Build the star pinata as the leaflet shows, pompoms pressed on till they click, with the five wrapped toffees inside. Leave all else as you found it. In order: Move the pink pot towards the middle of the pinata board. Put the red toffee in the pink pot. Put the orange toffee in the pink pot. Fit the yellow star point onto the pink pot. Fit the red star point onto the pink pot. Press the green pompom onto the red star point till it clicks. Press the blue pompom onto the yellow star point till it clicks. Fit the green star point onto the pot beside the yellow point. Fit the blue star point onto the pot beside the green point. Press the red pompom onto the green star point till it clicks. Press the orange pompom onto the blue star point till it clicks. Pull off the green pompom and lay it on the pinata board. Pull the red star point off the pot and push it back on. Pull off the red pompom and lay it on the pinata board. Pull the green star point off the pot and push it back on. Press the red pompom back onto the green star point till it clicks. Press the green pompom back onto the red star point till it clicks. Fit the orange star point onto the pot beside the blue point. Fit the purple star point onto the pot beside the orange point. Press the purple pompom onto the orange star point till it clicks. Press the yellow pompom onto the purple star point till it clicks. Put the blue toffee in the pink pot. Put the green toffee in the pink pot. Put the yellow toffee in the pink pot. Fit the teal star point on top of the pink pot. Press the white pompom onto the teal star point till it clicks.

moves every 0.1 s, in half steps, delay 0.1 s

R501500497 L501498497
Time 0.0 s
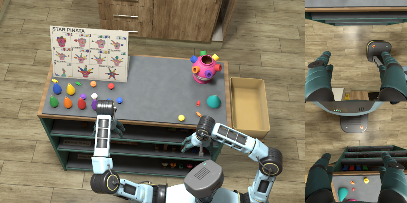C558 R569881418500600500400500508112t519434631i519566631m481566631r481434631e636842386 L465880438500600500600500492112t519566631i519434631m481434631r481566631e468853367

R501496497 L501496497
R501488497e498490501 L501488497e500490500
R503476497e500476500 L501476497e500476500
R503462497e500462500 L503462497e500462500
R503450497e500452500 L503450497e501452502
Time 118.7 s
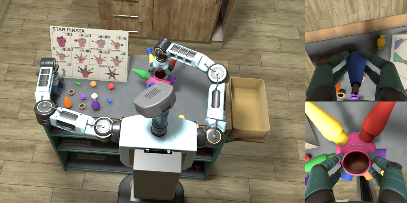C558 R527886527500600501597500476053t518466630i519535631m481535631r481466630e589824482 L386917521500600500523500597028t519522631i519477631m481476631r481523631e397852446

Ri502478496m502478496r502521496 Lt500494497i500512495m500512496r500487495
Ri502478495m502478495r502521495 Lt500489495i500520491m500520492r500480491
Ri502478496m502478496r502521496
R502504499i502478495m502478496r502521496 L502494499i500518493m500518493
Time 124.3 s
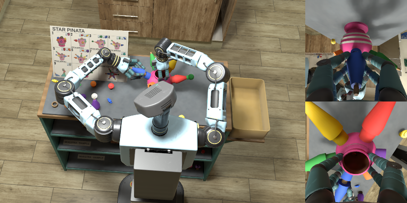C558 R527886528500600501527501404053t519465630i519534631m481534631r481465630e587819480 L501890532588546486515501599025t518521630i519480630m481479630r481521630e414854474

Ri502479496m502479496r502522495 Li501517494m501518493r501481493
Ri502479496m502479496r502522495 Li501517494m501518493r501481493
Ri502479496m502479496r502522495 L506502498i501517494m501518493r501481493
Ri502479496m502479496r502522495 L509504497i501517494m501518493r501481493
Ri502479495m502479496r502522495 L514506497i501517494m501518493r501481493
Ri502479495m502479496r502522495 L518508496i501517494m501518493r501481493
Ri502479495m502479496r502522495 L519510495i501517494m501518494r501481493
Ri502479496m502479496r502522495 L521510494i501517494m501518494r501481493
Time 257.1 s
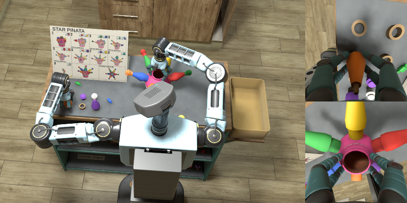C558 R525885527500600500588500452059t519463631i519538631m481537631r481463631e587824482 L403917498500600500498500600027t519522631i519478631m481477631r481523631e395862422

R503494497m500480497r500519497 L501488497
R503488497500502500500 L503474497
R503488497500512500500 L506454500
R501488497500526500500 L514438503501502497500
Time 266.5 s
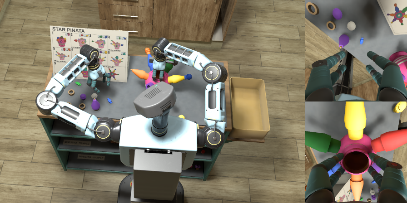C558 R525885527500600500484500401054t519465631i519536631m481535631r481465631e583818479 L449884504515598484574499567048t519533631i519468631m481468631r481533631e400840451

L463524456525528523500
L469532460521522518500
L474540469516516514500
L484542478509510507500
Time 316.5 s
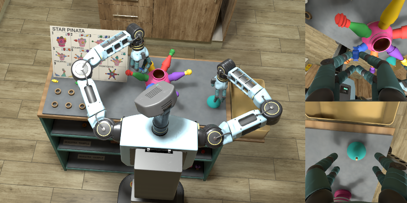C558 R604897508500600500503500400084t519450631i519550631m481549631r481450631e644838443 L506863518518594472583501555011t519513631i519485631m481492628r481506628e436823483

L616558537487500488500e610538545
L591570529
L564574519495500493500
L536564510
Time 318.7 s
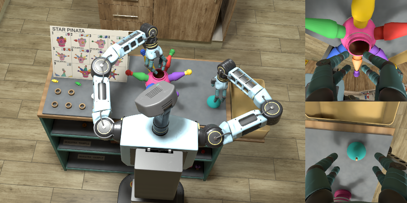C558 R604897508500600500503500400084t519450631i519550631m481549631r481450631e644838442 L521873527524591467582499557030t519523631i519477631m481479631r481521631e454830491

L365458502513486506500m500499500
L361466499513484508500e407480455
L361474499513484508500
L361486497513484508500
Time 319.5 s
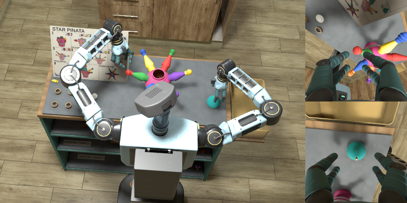C558 R604897507500600500503500400084t519450631i519550631m481549631r481450631e644838442 L477864529522596485571495570030t519523631i519477631m481477631r481523631e422827475

L369550497512484510500e437528444
L373560497512484510500
L378568498512484510500
L384576497512484510500
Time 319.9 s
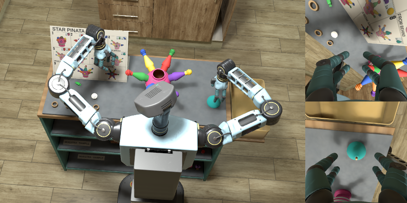C558 R603897507500600500503500400084t519450631i519550631m481549631r481450631e644838442 L455872529518598494565493576030t519523631i519477631m481477631r481523631e410832465

L389582498513484512500
L391586499511484513500
L393588498511484513500
L397592499510484511500
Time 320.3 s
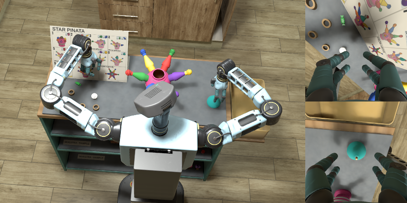C558 R603897508500600500503500400084t519450631i519550631m481549631r481450631e644838442 L436885529513599502558491581030t519523631i519477631m481477631r481523631e403839457

L406594500510486509500
L423592500507488508500
L445584501
L468566501
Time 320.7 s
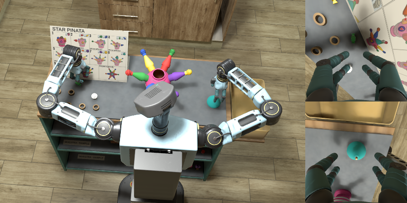C558 R603897507500600500503500400084t519450631i519550631m481549631r481450631e644838442 L420900530507599507552490585030t519523631i519477631m481477631r481523631e399846451

L487546500
R501500497 L498526501
hold
hold
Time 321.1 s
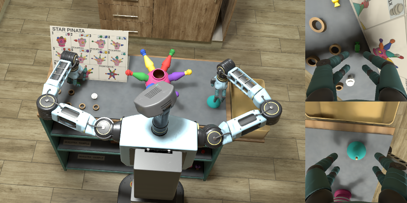C558 R603897508500600500503500400084t519450631i519550631m481549631r481450631e644838442 L415910530506600508550490586030t519523631i519477631m481477631r481523631e399848450

hold
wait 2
L502506499i500501500
L503516503t500497500i500506499m500505499r500495499
L504530505503500501500i500502500m500502500r500498500
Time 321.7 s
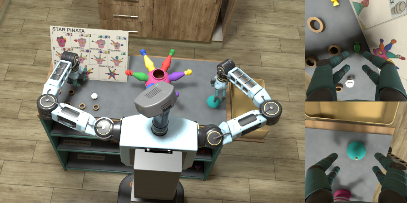C558 R603897507500600500503500400084t519450631i519550631m481549631r481450631e644838442 L416911531506599508550490586030t519523631i519477631m481477631r481523631e399848451

L505542507t500497499i500505499m500505499r500495499e506500517
L504544505t500499500i500501500m500500501r500500501e506500517
L503540503i500499500e507496512
L503530501e504502511
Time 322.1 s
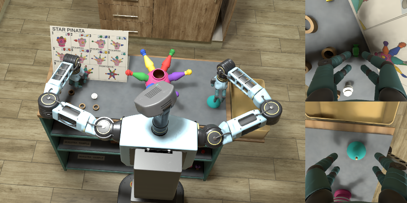C558 R603897508500600500503500400084t519450631i519550631m481549631r481450631e644838442 L416917532505599509551490586023t519520631i519481631m481481631r481520631e400848453

L502518499m500499500r500501500e503504508
Le501502504
hold
L499500498
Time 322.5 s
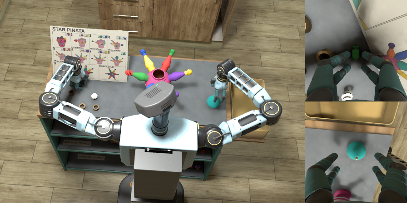C558 R603897507500600500503500400084t519450631i519550631m481549631r481450631e644838442 L416921532505599509551489586025t519520631i519479631m481479631r481521631e400848454

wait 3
L501500497t500496500i500504500m500505500r500495500
hold
Lt500495500i500504500m500505500r500495500
Lt500495500i500504500m500505500r500495500
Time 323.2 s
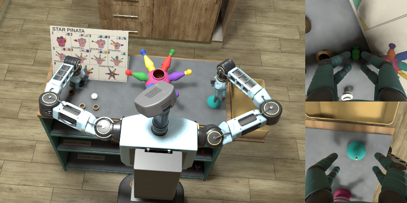C558 R603897507500600500503500400084t519450631i519550631m481549631r481450631e644838442 L416921532505599509551489586020t519518631i519481631m481482631r481518631e400848454

Lt500496500i500504500m500504500r500495500
Lt500497500i500504500
Li500503499m500503499r500497499
Lt500495498i500508497m500507497r500494497
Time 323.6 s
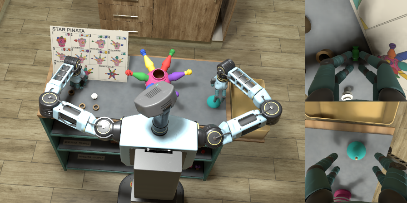C558 R603897507500600500503500400084t519450631i519550631m481549631r481450631e644838442 L416921532505599509551489586013t519514631i519484631m481487631r481512631e400848454

L501488497t500494497i500509496m500508496r500492496
L502476499t500493497i500510496m500508497r500492497
L510450498
L525428497499502498500
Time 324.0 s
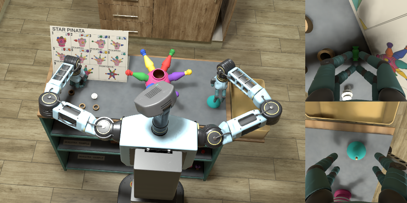C558 R603897507500600500503500400084t519450631i519550631m481549631r481450631e644838442 L416919532505599510550489586011t519513630i519485631m481493628r481506628e400848453

L545408496496500495500
L566398495494500494500
L581396494491500493500
L591396492490500491500
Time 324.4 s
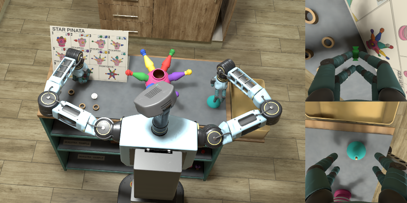C558 R603897507500600500503500400084t519450631i519550631m481549631r481450631e644838442 L424905532507599508550490586011t519513630i519485631m481493629r481506629e400846453

L595400493490500489500e524460536
L600400494490500489500e529454538
L600404494489498487500
L602406493489498487500
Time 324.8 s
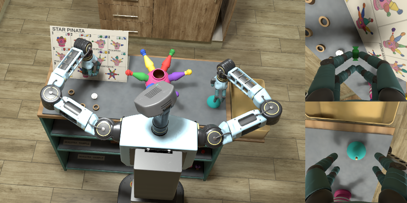C558 R603897507500600500503500400084t519450631i519550631m481549631r481450631e644838443 L438890531512599503550491586011t519513630i519485631m481493629r481506629e403840458

L605410491489498487500
L610414492490500489500
L614422493490500489500
L618432491490500489500e555458546
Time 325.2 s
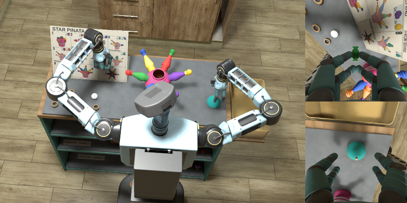C558 R603897507500600500503500400084t519450631i519550631m481549631r481450631e644838442 L457873530519598497548494587011t519513630i519485631m481493629r481506629e409833465

L624444491489498487500e559462545
L628456490489498487500e561468544
L633470490489498487500e566474546
L633484492491498486500
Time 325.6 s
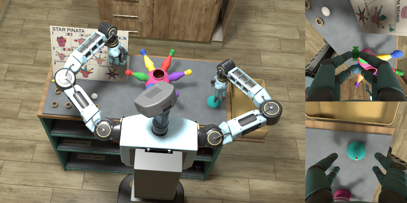C558 R603897507500600500503500400084t519450631i519550631m481549631r481450631e644838442 L478864529525596491547496588011t519513630i519485631m481493629r481506629e419827472

L635502491491498488500
L633514492491498486500
L633526490491498486500
L629534491491498486500
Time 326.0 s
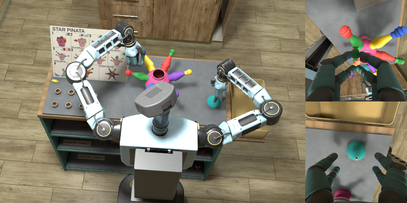C558 R604897507500600500503500400084t519450631i519550631m481549631r481450631e644838442 L500864528531594485546498589011t519513630i519485631m481493629r481506629e430824480

L624542491491498488500
L616548492494498489500
L593556494e557518528
L566560495498498494500
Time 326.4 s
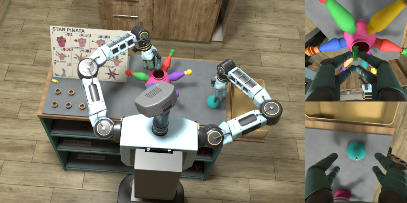C558 R604897507500600500503500400084t519450631i519550631m481549631r481450631e644838442 L521871526536591481546500589011t519513630i519485631m481493629r481506629e441827486

L535554496
L514542497
L501524497
hold
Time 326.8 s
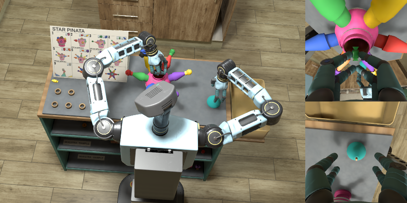C558 R604897507500600500503500400084t519450631i519550631m481549631r481450631e644838442 L528879526538590480545500589011t519513630i519485631m481493629r481506629e447829489

hold
hold
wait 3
L495498498
hold
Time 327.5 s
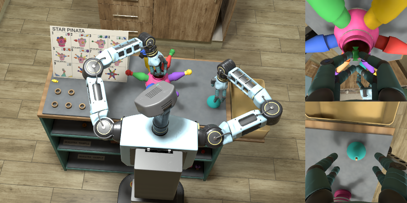C558 R604897507500600500503500400084t519450631i519550631m481549631r481450631e644838442 L528880526538590481545500589011t519513630i519485631m481493629r481506629e446830489

hold
hold
L497500499
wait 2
L497498497t500497499i500506498m500502499r500498499
Lt500501500i500501500m500501500r500501500
Lt500502500i500498500m500498500r500502500
L497496499t500504500i500496500m500495500r500504500
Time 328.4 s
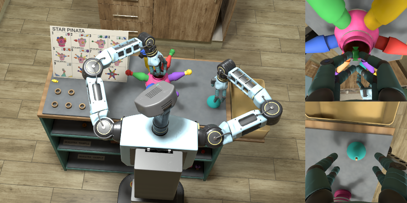C558 R604897507500600500503500400084t519450631i519550631m481549631r481450631e644838442 L528880526538590481545500589012t519513631i519485631m481493629r481507629e446830489

L494488500t500509500i500491500m500488501r500511501
L484476504i500491500m500487502r500513502
L462462505503500501500i500496500m500489502r500511502
L434450507r500507501
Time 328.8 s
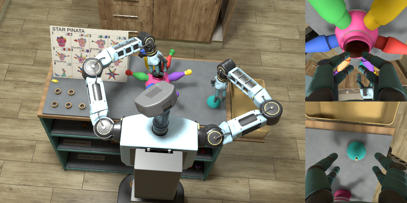C558 R604897507500600500503500400084t519450631i519550631m481549631r481450631e644838442 L527878526538590481545500589027t519521631i519478631m481484630r481515630e446829489

L403448508504498505500m500496501
L379450508506496506500
L366458506507496508500r500502500
L359462504508496510500e425488453
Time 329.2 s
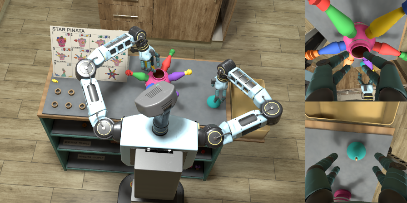C558 R604897507500600500503500400084t519450631i519550631m481549631r481450631e644838442 L514871528537591483544499590030t519523631i519477631m481478631r481522631e437827485

L358468503508496510500
L356472503509496512500
L356478501509496512500
L354482502509496512500
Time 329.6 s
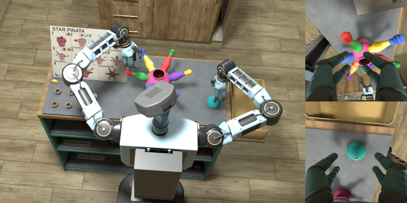C558 R604897507500600500503500400084t519450631i519550631m481549631r481450631e644838442 L491865529533594489542496591030t519523631i519477631m481477631r481523631e425826477

L354492502509496512500
L354500502509496512500e447516449
L356510501509494512500e453518451
L356518501509494512500e455522452
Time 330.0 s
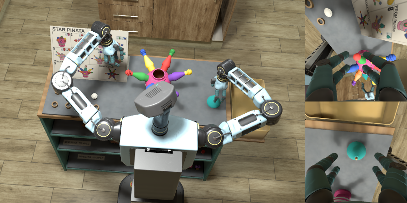C558 R603897507500600500503500400084t519450631i519550631m481549631r481450631e644838442 L467863530528596495540494591030t519523631i519477631m481477631r481523631e414828469

L358528503509494512500e458528456
L358538503509496514500e462534461
L362548501509494514500e466532459
L365556502509494514500
